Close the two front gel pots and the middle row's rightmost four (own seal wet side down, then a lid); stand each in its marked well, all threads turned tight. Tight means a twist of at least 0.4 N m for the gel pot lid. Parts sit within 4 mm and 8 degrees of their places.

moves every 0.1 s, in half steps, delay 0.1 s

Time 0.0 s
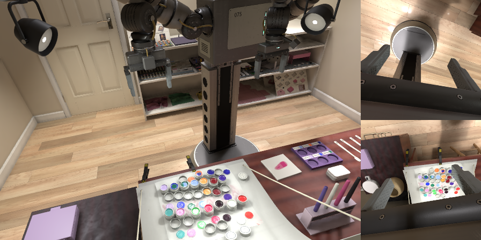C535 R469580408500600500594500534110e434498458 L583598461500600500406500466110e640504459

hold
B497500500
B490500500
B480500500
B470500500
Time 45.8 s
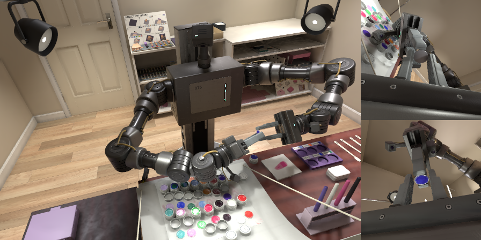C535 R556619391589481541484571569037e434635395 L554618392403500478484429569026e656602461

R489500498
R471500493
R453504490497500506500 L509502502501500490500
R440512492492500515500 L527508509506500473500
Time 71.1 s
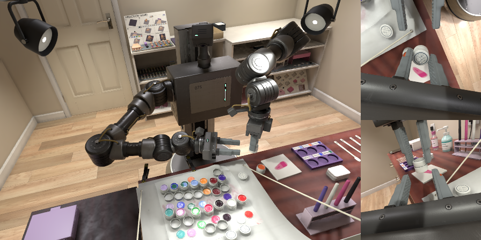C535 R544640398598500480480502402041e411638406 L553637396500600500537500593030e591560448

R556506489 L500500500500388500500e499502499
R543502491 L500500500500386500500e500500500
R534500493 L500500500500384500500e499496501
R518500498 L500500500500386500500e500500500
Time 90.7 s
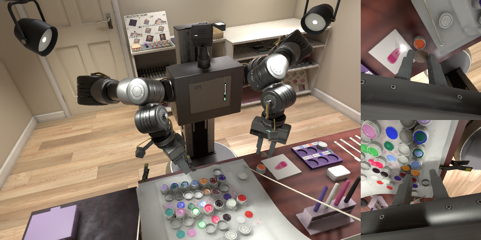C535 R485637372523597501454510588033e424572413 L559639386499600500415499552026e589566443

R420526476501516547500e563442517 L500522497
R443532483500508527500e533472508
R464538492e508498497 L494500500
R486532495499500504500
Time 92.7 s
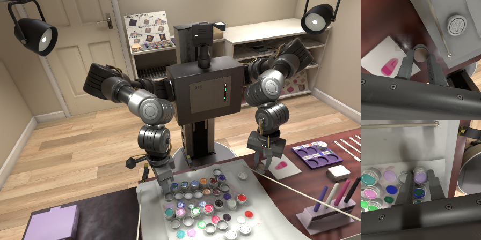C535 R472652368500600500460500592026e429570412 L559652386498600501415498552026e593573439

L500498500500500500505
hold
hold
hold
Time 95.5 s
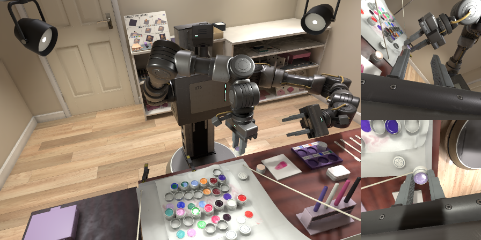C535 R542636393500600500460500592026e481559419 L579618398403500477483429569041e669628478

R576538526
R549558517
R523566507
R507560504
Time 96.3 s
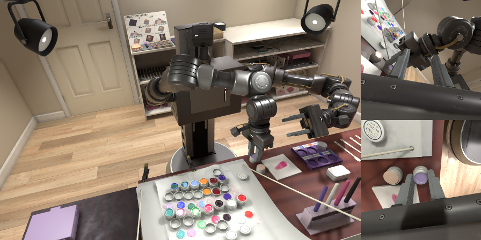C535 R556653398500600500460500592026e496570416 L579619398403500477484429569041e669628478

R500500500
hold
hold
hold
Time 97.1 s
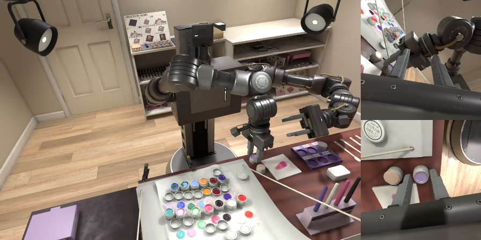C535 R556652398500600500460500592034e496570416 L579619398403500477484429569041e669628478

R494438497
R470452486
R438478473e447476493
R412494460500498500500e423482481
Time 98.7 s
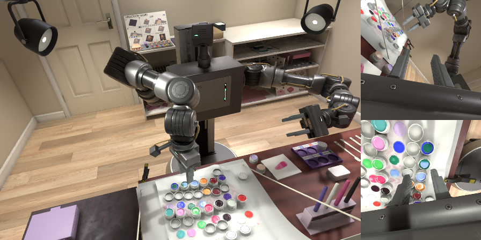C535 R489639367500600501449499586037e449560415 L579618398403500477484429569041e669628478

R426512468500498500500
R452526478
R475534488
R493524496
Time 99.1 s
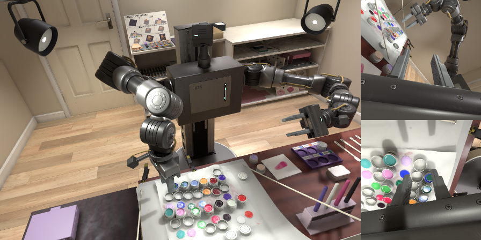C535 R476643361500600501448499586037e442563414 L579618398403500477484429569041e669628478

hold
R500500500499500501500
hold
hold
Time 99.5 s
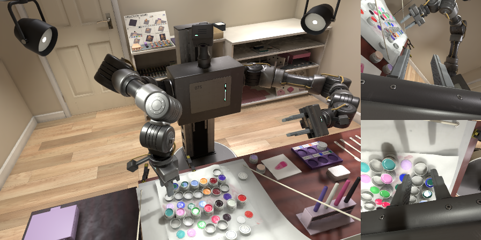C535 R476645361499600500448499585037e441564413 L579618398403500477484429569041e669628478

R500518500
R500536500499502499500
R500544500e482532481
R500538500e482534481
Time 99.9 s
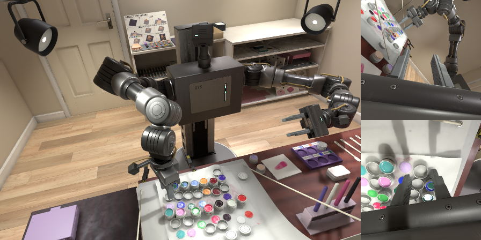C535 R476649361500600500449500586037e440566412 L579619398403500477484429569041e669628478

R500528500e489526485
R500520500e494516492
hold
R500504500
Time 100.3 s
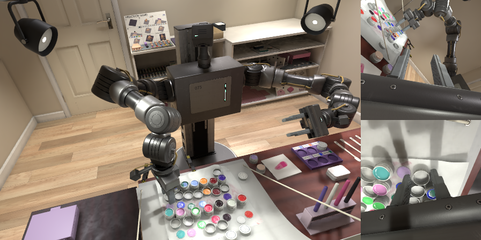C535 R476655361500600500449500586037e437572409 L579619398403500477484429569041e669628478

hold
R500500500500502500490
hold
hold
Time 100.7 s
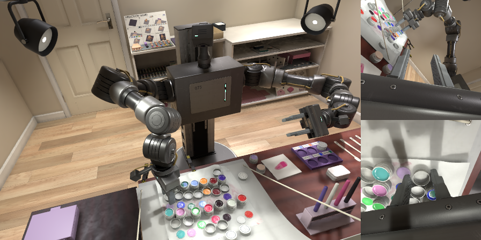C535 R476655361500600500450500586037e437572408 L579618398403500477484429569041e669628478

hold
hold
hold
hold
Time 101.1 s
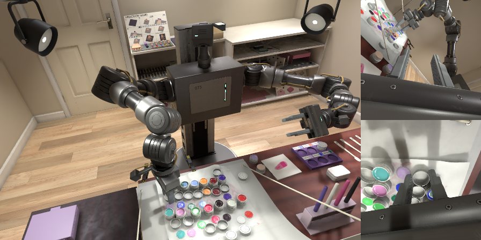C535 R476655361500600500450500586030e437572408 L579618398403500477484429569041e669628478

hold
R500492500 L476500494
R500482500 L451500488
R500468500 L439500487
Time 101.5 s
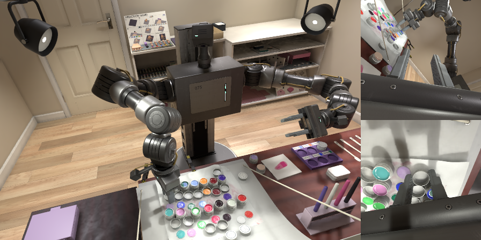C535 R476654361500600500450500586030e437572409 L576619397403500477484429569041e669628477

R497458500 L446500488
R499446501 L456500489
R506442503501498499500 L464500492
R529444510501496490500 L480500495
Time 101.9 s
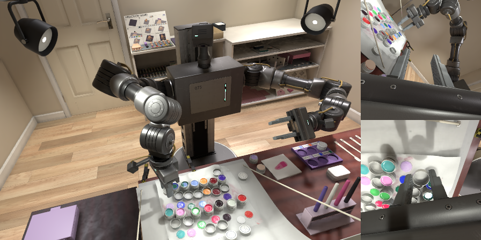C535 R476645361500600500449500586030e438568411 L566619394403500477484429569041e664629470

R558448520500494476500
R587450533498490455500
R607452540498484436500
R617460544499482426500e397560498
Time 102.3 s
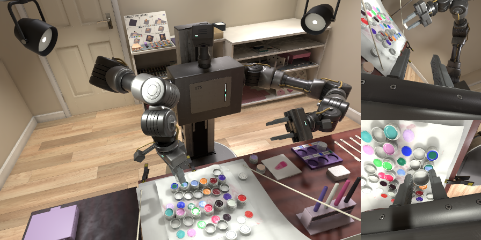C535 R489635365521598499446512583030e435565414 L564619394403500477484429569041e663629468

R621468545502482423500e406580490
R626470549500482422500 L500500500
R624470551500482422500
R620470552499482421500
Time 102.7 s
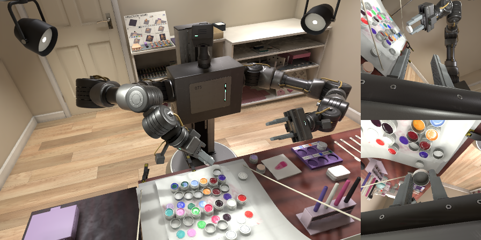C535 R514628375566575505449539576030e418579412 L564619394403500477484429569041e663629468

R616470551499482421500e477614469
R614470550500482422500e500610465
R611470547501482425500
R597474539501484433500
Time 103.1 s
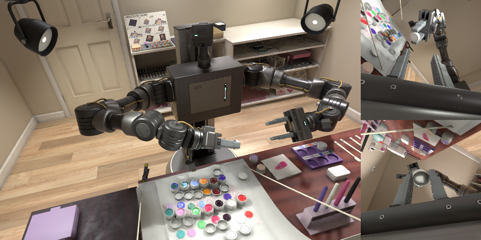C535 R537622385593533516466562571030e413601405 L564618394403500477483429569041e663629468

R582480531501488442500
R563488522501494463500
R550496516501498482500
R530498508
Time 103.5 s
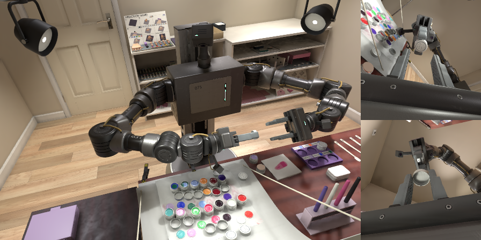C535 R553619391597502523483570569030e423618398 L564619394403500477483429569041e663629468

R511500502500500497500
hold
hold
hold
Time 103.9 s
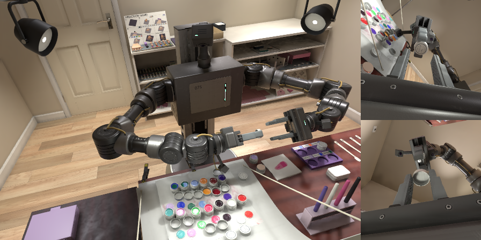C535 R555619391597500523484571569030e426620397 L564619394403500477484429569041e663629468

L476500494
L453500490
L446500488
L461498492
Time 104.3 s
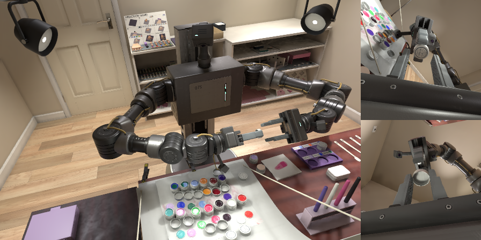C535 R555619391597500523484571569030e426620397 L558619393403500477484429569041e661630465

L480498495
hold
hold
hold
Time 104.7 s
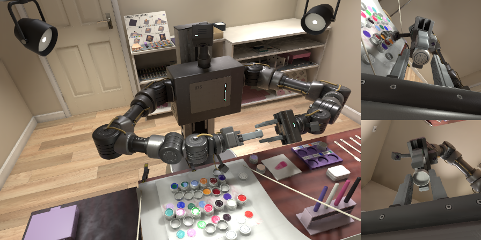C535 R555619391597500523484571569030e426620397 L554618392403500477484429569041e658630461

L500500503500500500460
hold
hold
hold
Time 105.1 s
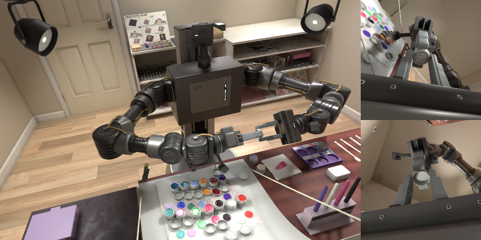C535 R555619392597500523484571569030e426620397 L554618392403500477484429569030e659630462

hold
hold
R500500500500500500511
hold
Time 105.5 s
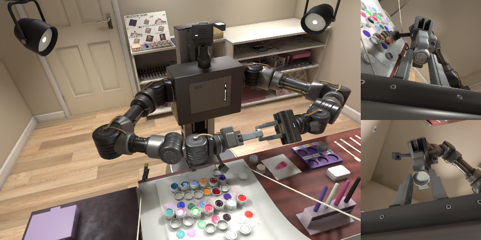C535 R555619391597500523484571569030e426620397 L554618392403500477484429569030e659630462

hold
hold
R490500499
R473500494
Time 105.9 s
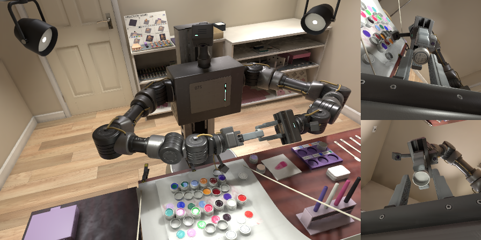C535 R555619391597500523484571569041e426620397 L554618392403500477484429569030e659630462

R451500491497500500500e460492518 L510502501502500489500e506472505
R434502489494500500500 L527508506506500473500e515438513
R434504492476502500500 L540516507510500453500
R450510498449504500500 L538528502515500436500
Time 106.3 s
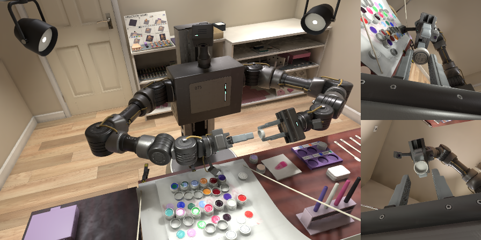C535 R545619389597501523484573567041e419619400 L558620392403512477475430567030e660625463

R465512503428506499500 L527536494519500425500
R469516507419508500500 L508540488517500421500
R469516510418508498500 L495540485517500421500
R472518513416508500500e466478526 L489538485519500420500e369354445
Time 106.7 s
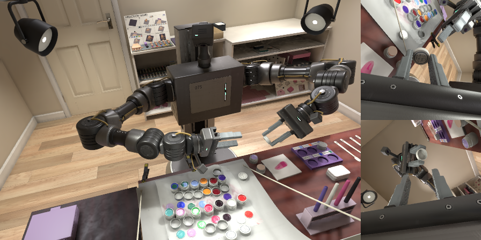C535 R537622391598510514487598518041e408614406 L562628391425564482440446559030e649594457

R474516514416508500500e470482524 L489536485520500418500
R477516517418508501500e471490523 L491532486517500418500
R478518518418508498500e473500521 L494532486516500420500
R480518519418506498500 L495532487517500421500e273428470
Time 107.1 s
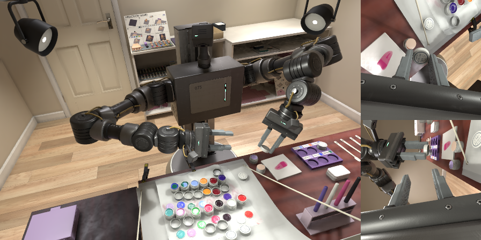C535 R532625393599514503487594468041e403612410 L560634388464593492420473554030e625574449

R481518521419506500500 L494532489514500437500e301460481
R481518521418508501500 L491534492507500463500
R484516521416508500500 L494532495501500484500
R488514522416508500500 L500520497
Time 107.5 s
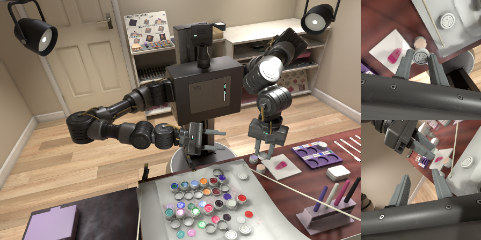C535 R528629397599511490485561422041e398614414 L559640386500600500415500552030e589565445

R485514522418508498500 L499506499500500500500
R481514524418508498500 L497500500
R485512516436506499500
R495506509467502500500
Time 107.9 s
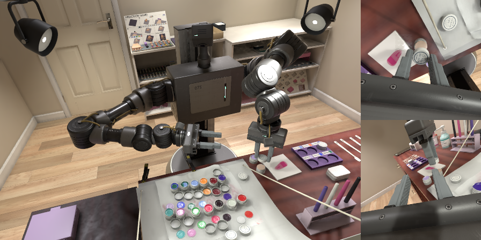C535 R525632402598502480480510402041e394623417 L559642386500600500415500552030e588566444

R500500503490500499500
hold
R500500500
L500502500500500497500
